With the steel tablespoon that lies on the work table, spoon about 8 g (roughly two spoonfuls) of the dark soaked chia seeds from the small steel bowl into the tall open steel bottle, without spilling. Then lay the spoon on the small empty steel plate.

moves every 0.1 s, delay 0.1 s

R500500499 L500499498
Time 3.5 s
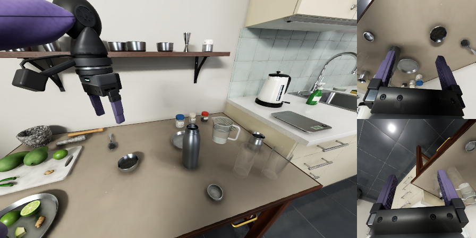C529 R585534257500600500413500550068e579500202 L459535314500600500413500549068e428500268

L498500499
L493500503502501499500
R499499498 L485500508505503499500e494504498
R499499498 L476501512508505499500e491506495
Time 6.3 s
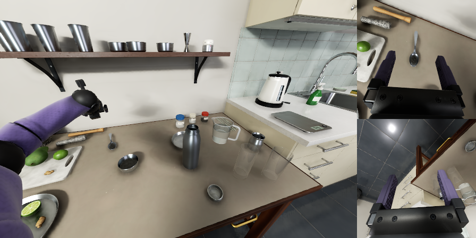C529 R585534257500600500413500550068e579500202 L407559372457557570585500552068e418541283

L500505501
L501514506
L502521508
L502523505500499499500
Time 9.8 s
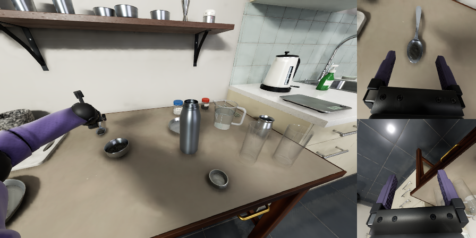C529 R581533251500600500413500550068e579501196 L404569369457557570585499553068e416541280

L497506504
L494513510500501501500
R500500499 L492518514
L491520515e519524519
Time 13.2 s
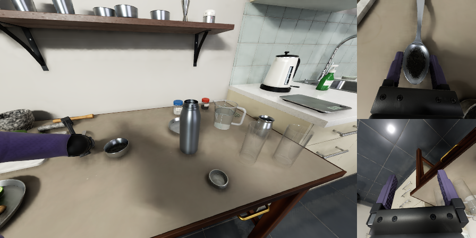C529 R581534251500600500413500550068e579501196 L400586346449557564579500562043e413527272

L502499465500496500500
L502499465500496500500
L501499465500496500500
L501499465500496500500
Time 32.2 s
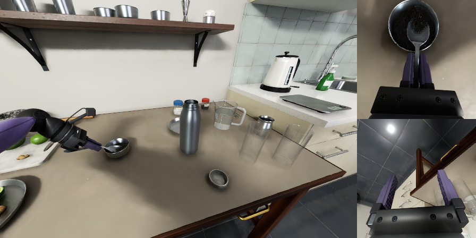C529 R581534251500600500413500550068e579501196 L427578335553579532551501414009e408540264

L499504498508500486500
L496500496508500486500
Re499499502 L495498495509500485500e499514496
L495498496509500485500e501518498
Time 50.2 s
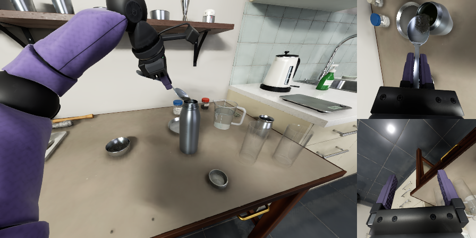C529 R581534251500600500413500550068e578501196 L494521341526581553506554416009e442513292

L508495496508505515500
L509496496508504515500
L509496495508504515500
L508497494508504514500
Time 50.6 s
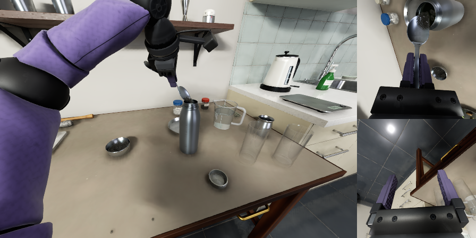C529 R581534251500600500413500550068e578501196 L498519340513579561488562422009e447510292

L509498494509504514500
L509498493509503515500
L510499493509501515500
L509500493509500514500
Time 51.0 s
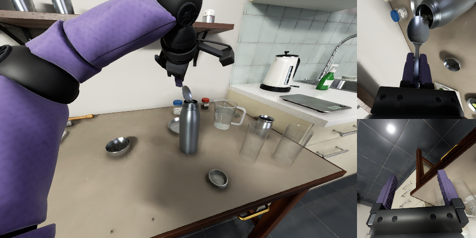C529 R581534251500600500413500550068e578501196 L502518338499571570469567432009e452507292

L505500495505500508500
Le505497498
hold
hold
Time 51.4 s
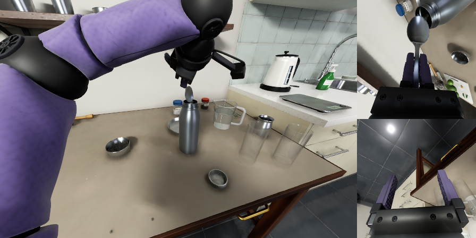C529 R581533251500600500413500550068e578501196 L505518336490565576460567437009e456504291

L499499499
hold
hold
L494495502497500494500
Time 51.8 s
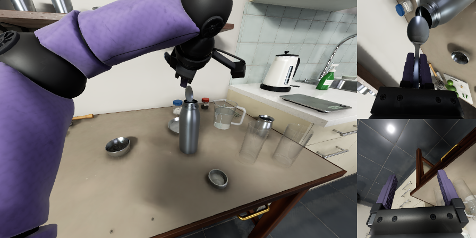C529 R581533250500600500413500550068e578501196 L505518336490565576460567437009e456504291

L490491504493500488500
L488489505491500485500
L489488505491499485500
L490488504491497485500
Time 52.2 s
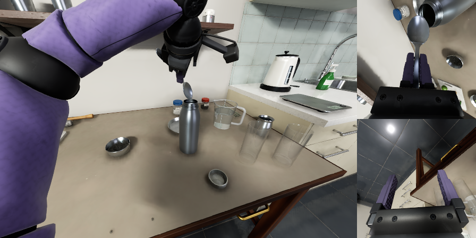C529 R581533250500600500413500550068e578501196 L501514338503573568473566430009e452506291

L490488503492496485500
L490491503492495485500
L491494505492494486500
L494499511493493486500
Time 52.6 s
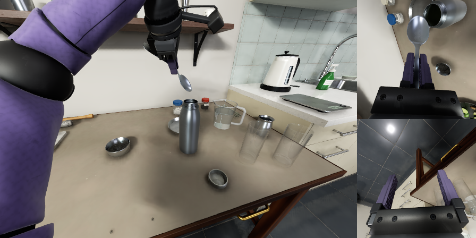C529 R581533251500600500413500550068e578501196 L498510340515579559490561421009e450506291

L497504517494493486500
L498508520494493486500
L497510520494493485500
L497513522494493485500
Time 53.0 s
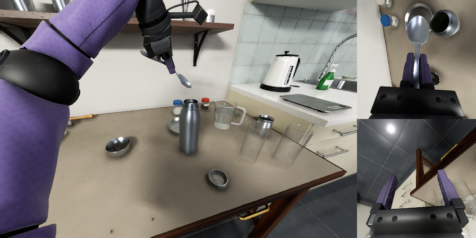C529 R581533251500600500413500550068e578501196 L496512347527581552511551415009e451509293

L498516523495493485500
L499520523495492485500e500512507
L499523524496492485500
L499527524496493484500
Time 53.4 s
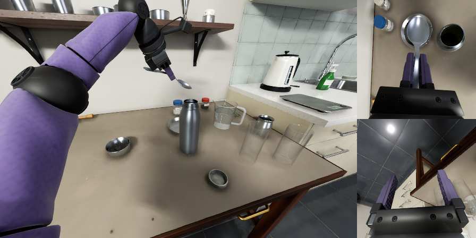C529 R581533250500600500413500550068e578501196 L495519358540578549532538413009e450514296

L499531523496493484500
L499535522497492484500
L500539521498492484500
L501543519498493485500
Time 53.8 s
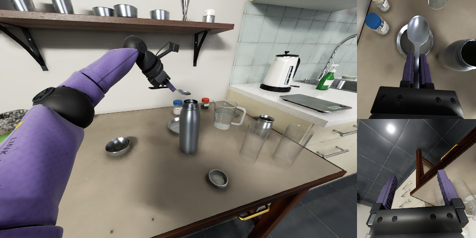C529 R581534250500600500413500550068e578501196 L495533369552570549549523416009e448524299

L501545516498494485500
L501545513498494486500
L501543510499494488500
L501535506500496491500
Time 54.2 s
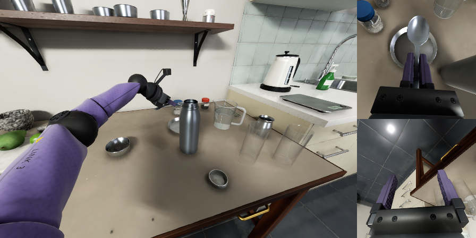C529 R581533250500600500413500550068e578501196 L495555378562557553562505422009e445539301

L501524503500497494500
L500512500500498497500
L500504498
hold
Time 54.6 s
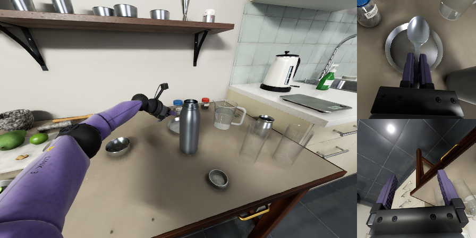C529 R581533250500600500413500550068e578501196 L496565380565552556565500424009e444543301

hold
hold
hold
L501498497e504496502
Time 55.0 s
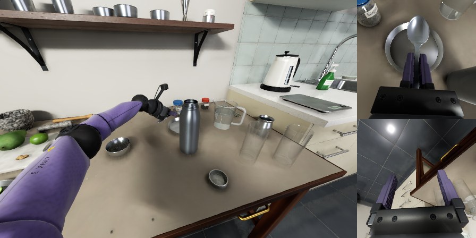C529 R581534250500600500413500550068e578501196 L496565380565552556565500424009e444543301

L502497496
hold
hold
hold
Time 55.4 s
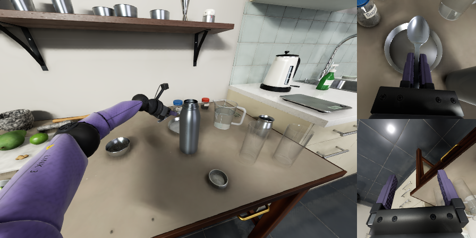C529 R581533250500600500413500550068e578501196 L496564380565552556565500424009e444542301

L501507499
L503515500499500500500
L504520502499500501500
L505524503499500501500
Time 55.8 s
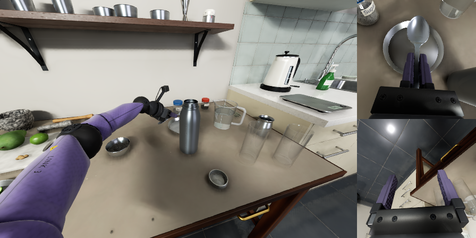C529 R581533250500600500413500550068e578501196 L497568380565553555565500424009e445544301

L505524503499500501500
L505521502
L504518501
L503514500
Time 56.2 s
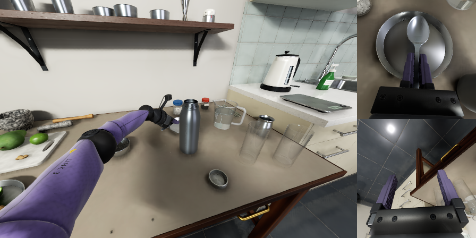C529 R581533250500600500413500550068e578501196 L499579383564554554565499424009e452549303

L502511498
L501508497
L500503497
hold
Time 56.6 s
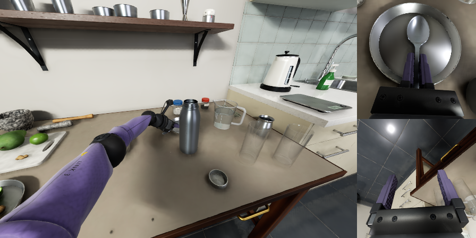C529 R581533250500600500413500550068e578501196 L500585384564554554565500424009e457552303

hold
hold
hold
L500499497500500500520
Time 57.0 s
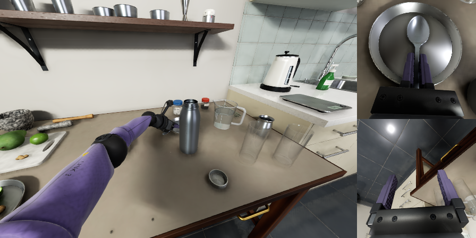C529 R581533250500600500413500550068e578501196 L500585384564554555565500424009e458552303

hold
L500499496
hold
L499494496
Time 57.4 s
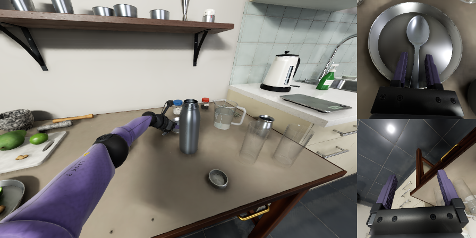C529 R581533250500600500413500550068e578501196 L500585384564554555565499424029e458552303

L499486496
L497478494500500500509
L495474492
L493471491500500500526
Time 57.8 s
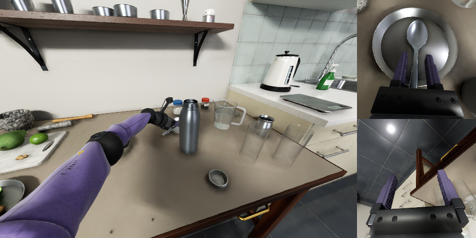C529 R581533250500600500413500550068e578501196 L499580383564554555565499424029e454549303

L491469489
L491470489500500500516
L491473490
L494482492
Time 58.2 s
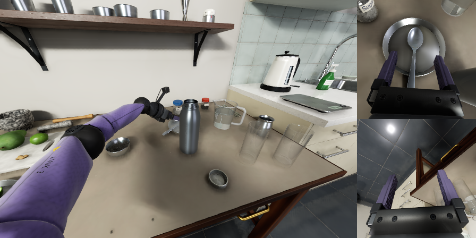C529 R581533250500600500413500550068e578501196 L496567380564554555565500424067e445543301

L498492495
hold
hold
hold
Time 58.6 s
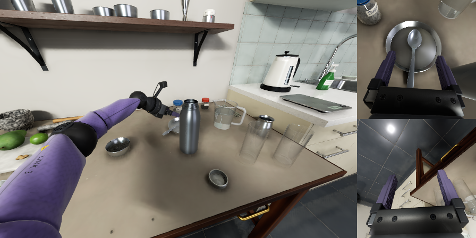C529 R581533250500600500413500550068e578501196 L494563379564554555565499424068e443542300

hold
hold
hold
hold
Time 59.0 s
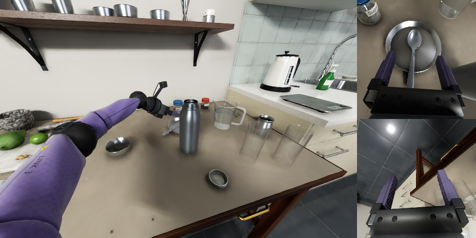C529 R581533250500600500413500550068e578501196 L494563379564554555565499424068e443542300

hold
hold
hold
hold
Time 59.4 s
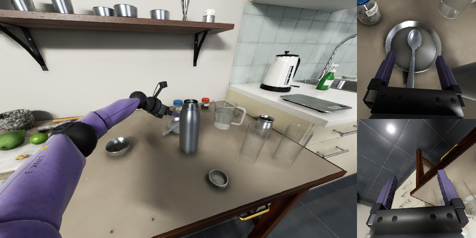C529 R581533250500600500413500550068e578501196 L494563379564554555565499424068e443542300

hold
hold
hold
hold
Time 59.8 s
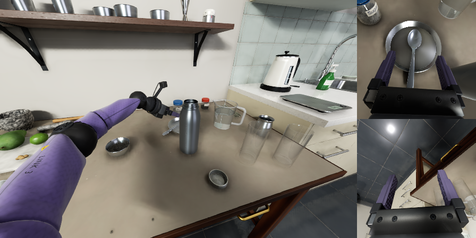C529 R581533250500600500413500550068e578501196 L494563379564554555565499424068e443542300

done
